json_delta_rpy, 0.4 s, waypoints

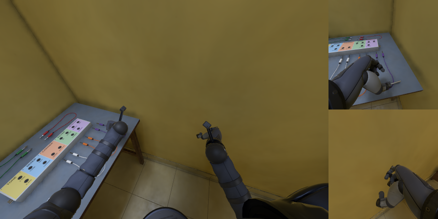R 451 -302 203, 68 19 -71, 26 -96 0, 25, tips 16 19 107, 16 74 107, 6 44 74, -10 41 66, -22 39 59. L 660 171 119, 51 -22 -83, -38 -93 1, 21, tips 15 -22 124, 15 -72 126, 6 -44 74, -10 -40 66, -21 -39 59. Base. Head -12 45. Camera 129 -16 754, 69 -15 -71, -21 -98 0

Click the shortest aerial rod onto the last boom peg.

{"right": {"position": {"x": -0.1, "y": -0.8, "z": -0.1}, "thumb": {"thumb_x": -0.3, "thumb_y": 0.2, "thumb_z": -0.7}, "index": {"index_x": 0.6, "index_y": 0.1, "index_z": 0.1}, "middle": {"middle_x": 0.0, "middle_y": 0.1, "middle_z": 0.0}, "ring": {"ring_x": 0.0, "ring_y": 0.0, "ring_z": 0.1}, "little": {"little_x": 0.3, "little_y": -0.5, "little_z": -0.3}}, "left": {"position": {"x": 0.3, "y": -9.7, "z": -62.9}, "rotation": {"roll": 0.2, "pitch": -1.5, "yaw": -1.7}, "thumb": {"thumb_x": 0.1, "thumb_y": 0.0, "thumb_z": 0.0}, "index": {"index_x": -0.7, "index_y": 0.6, "index_z": 0.0}, "middle": {"middle_x": 0.0, "middle_y": 0.5, "middle_z": -0.4}, "ring": {"ring_x": -0.1, "ring_y": -0.7, "ring_z": -0.8}, "little": {"little_x": 0.3, "little_y": 0.1, "little_z": -0.2}}}
